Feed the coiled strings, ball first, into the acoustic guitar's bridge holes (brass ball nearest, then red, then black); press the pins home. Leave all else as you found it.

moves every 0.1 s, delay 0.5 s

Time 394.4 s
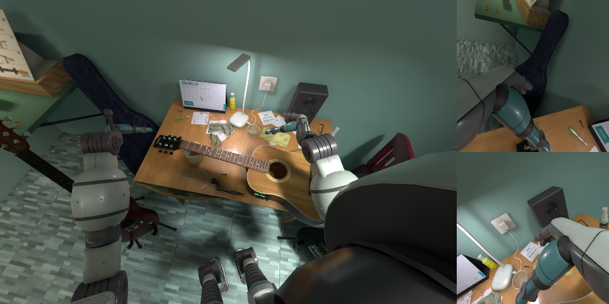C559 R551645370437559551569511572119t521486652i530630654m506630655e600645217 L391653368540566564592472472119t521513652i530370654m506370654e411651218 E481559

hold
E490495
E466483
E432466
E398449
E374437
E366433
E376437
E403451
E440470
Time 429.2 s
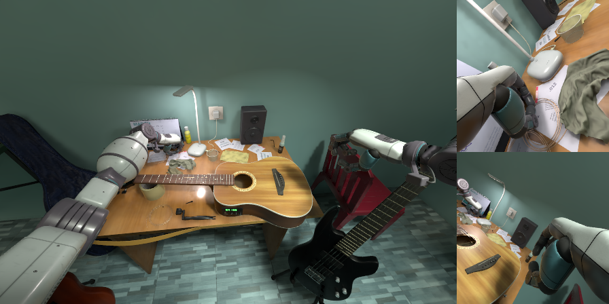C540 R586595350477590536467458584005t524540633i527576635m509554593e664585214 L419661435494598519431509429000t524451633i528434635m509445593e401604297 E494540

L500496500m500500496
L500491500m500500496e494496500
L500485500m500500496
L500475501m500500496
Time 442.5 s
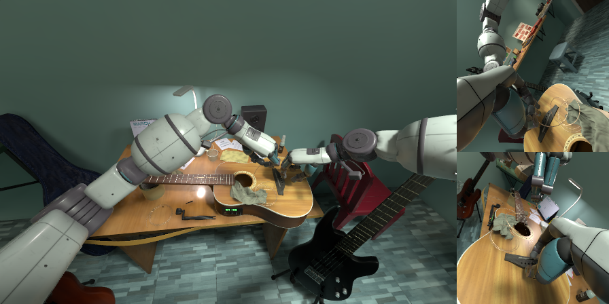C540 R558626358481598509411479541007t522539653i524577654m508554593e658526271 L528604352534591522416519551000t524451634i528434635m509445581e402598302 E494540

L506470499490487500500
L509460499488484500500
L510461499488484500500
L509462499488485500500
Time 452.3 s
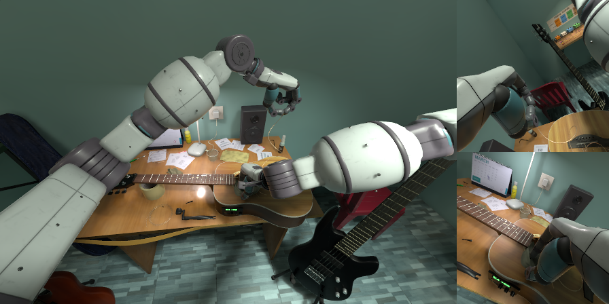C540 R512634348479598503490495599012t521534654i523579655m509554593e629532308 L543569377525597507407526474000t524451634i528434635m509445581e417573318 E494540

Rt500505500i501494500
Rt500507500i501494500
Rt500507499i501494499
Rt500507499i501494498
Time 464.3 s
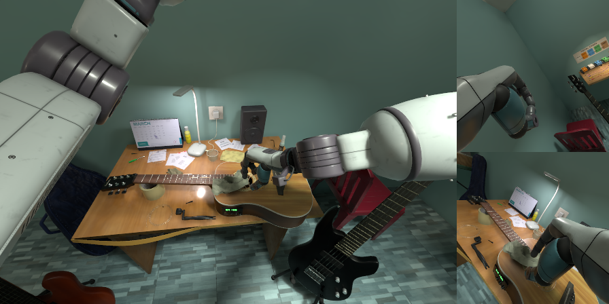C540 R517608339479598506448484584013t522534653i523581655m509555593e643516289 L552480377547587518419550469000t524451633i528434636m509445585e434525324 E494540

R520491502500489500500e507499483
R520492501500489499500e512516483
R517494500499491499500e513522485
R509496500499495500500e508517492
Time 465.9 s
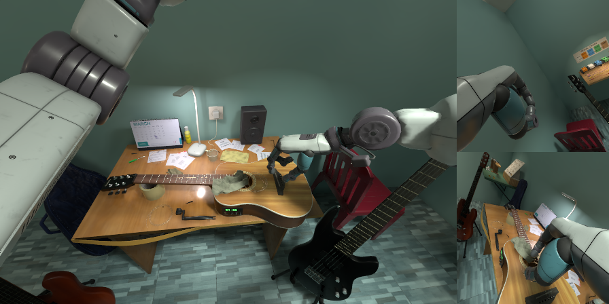C540 R538599338478597498419482555013t522534653i523581655m509555593e660517263 L552480377546587518419550469000t524451633i528434635m509445585e434525324 E494540

R517499504501502498500
R519500503501502498500e507508486
R521500503501502498500e507508484
R522500504501503497500e507508484
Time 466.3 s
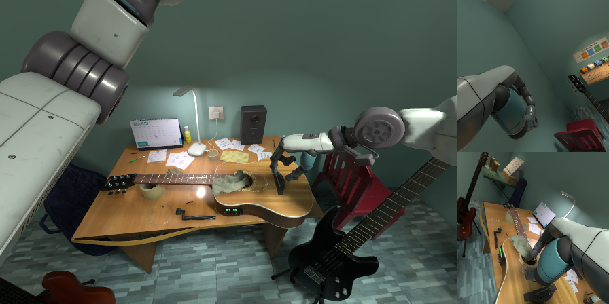C540 R540598338478598499419483556013t522534653i523581655m509555593e661517261 L552480377547587517419550469000t524451633i528434635m509445585e434525323 E494540

R523502503501503497500e507514484
R524501503501503498500e508515481
R524502502501502498500e507516482
R524503502500502498500e506520484 Lt501498499
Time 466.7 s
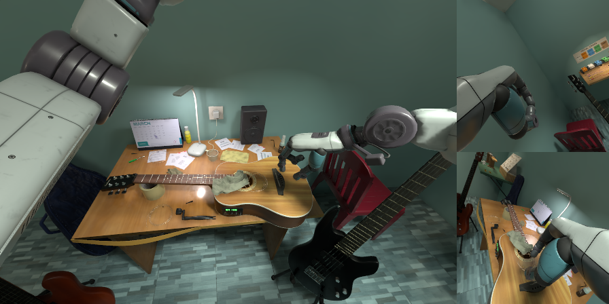C540 R547599340481598501420484558013t522534653i523581655m509555593e663521256 L552480377547587518419550469000t524451633i528434635m509445585e434525324 E494540

R523503501500502498500e505522484
R522505501500502498500e505524484
R520506500500502498500e503527485
R518507500e503529488
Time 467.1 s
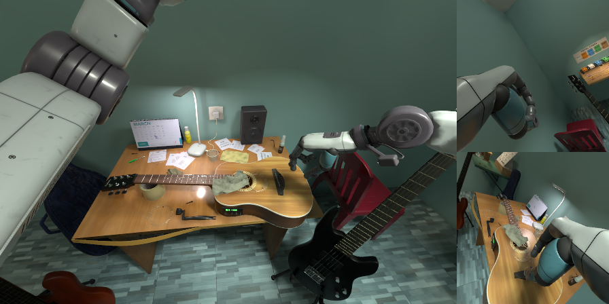C540 R557599341483599503422485561013t522534653i523581655m509555593e666526249 L552480377547587518419550469000t524451633i528434635m509445585e434525323 E494540

R515508500e502528488
R512510500499500499500e500532491
R509510500499499499500e499533495
R506511501e497536498
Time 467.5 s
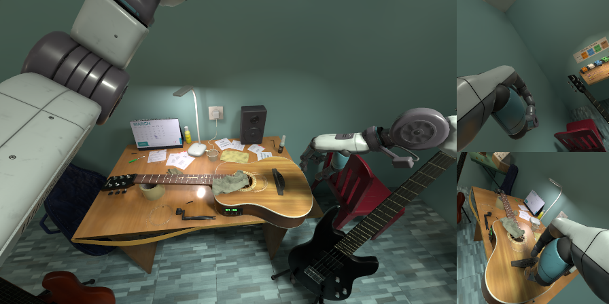C540 R566601342486599504423486563013t522534653i523581655m509555593e669535241 L552480377547587518419550469000t524451633i528434635m509445585e434525324 E494540

R503512501499498500500e496538499
R499511501499497500500e494536503
R495511501499496500500e492536507
R491510502499495500500e490535511
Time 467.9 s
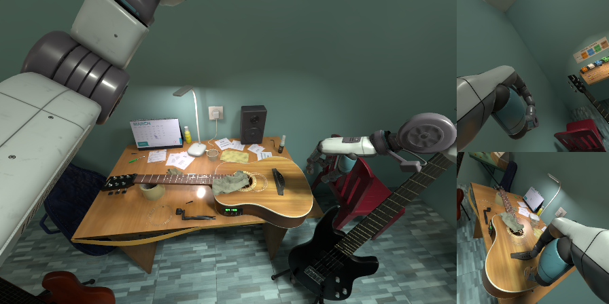C540 R571604341486599503424487563013t522534653i523581655m509555593e670547236 L552480377547587518419550469000t524451633i528434635m509445585e434525324 E494540

R488509503499495500500e488535514
R485509504499494500500e487534516
R482509504499494499500e486533519
R479506505500493499500e485530521
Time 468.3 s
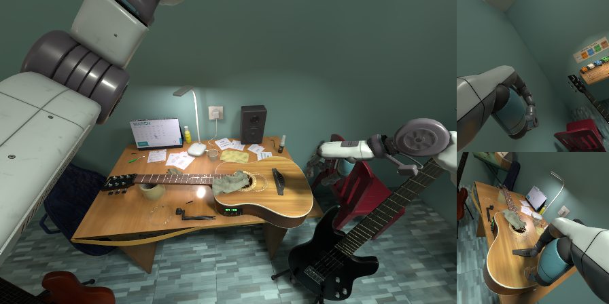C540 R572608342486599502421488561013t522534653i523581655m509555593e668562236 L552480377546587518419550469000t524451633i528434635m509445585e434525324 E494540

R478504505500493499500e483528523
R477503506500492499500
R476502505500492499500
R475501505501492499500
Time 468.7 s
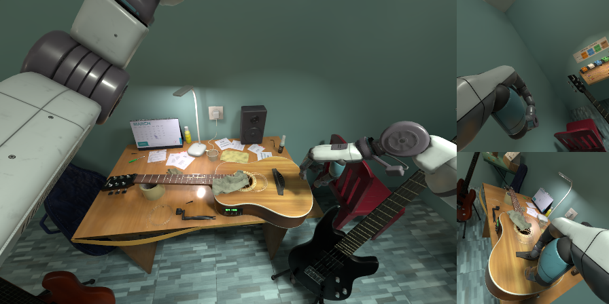C540 R567612343486599499417489554013t522534653i523581655m509555593e664577241 L552480377546587518419550469000t524451633i528434635m509445585e434525324 E494540

R475500505501492499500
R475499505501492499500
R476497505501492498500
R477496504501492498500
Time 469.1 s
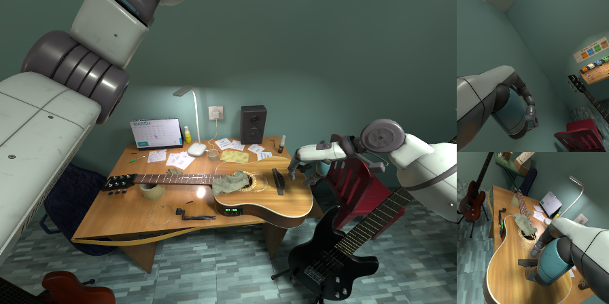C540 R559614345488599498412490547013t522534653i523581655m509555593e657588250 L552480377546587518419550469000t524451633i528434635m509445585e434525324 E494540

R478496504501493498500
R479496503501493498500
R481496503501494498500
R483496502501494498500
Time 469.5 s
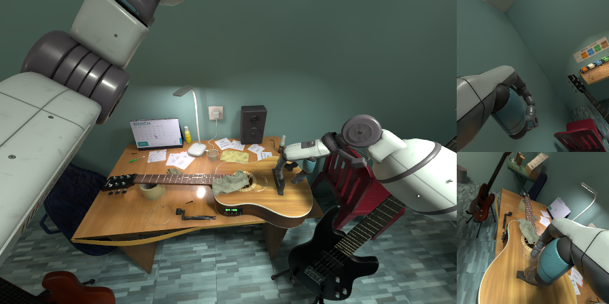C540 R549614347489599498407491536013t522534653i523581655m509555593e650595260 L552480377546587518419550469000t524451633i528434635m509445585e434525324 E494540

R485496502502495498500
R487496502501496498500
R490497502501497499500
R492498501501497499500
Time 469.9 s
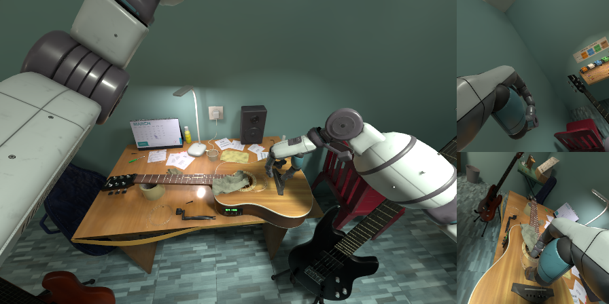C540 R539612348493600498403494525013t522534653i523581655m509555593e643599270 L552480377546587518419550469000t524451633i528434635m509445585e434525324 E494540

R495498500
R497498501
hold
hold
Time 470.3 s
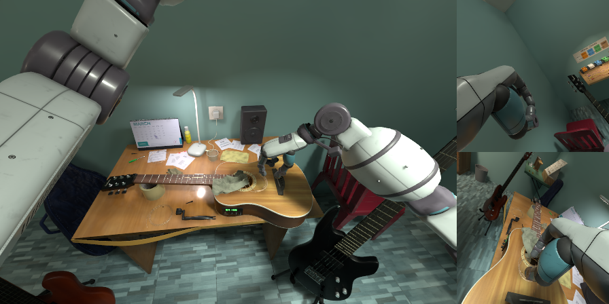C540 R533611349496600500402496519013t522534653i523581655m509555593e638600276 L552480377546587518419550469000t524451633i528434635m509445585e434525324 E494540

hold
Lt500499501i500500502
Lt500507509i497488512m500501501
Lt496526519i494465520m500500503
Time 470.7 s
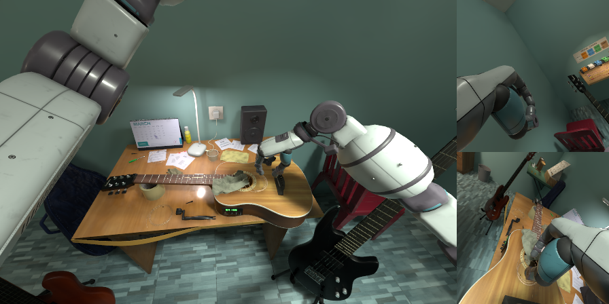C540 R531610349497600501401497516013t522534653i523581655m509555593e636601279 L552480377546587518419550469000t524451633i528434635m509445585e434525324 E494540

Lt498546520i494446516m500501506
Lt500550511i497453506m500500507
Lt500537501i500473498
Lt500520497i501488497
Lt499509498
hold
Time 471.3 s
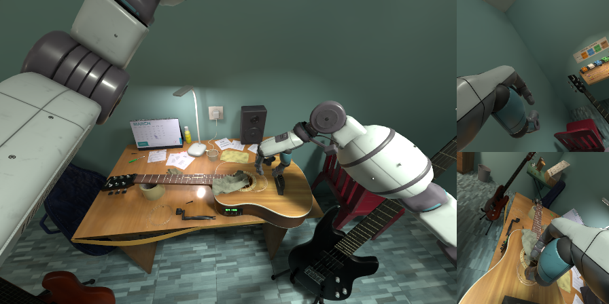C540 R531610350497600501401497516013t522534653i523581655m509555593e636601279 L552480377546587518419550469005t523459642i525421648m509446586e434525324 E494540

hold
hold
R497508502500499500500t500502500i500498500 L490519497498499501500t500498501i500503501
R494516505t500504500i501496500 L481538493496499502500t500494501i500507501
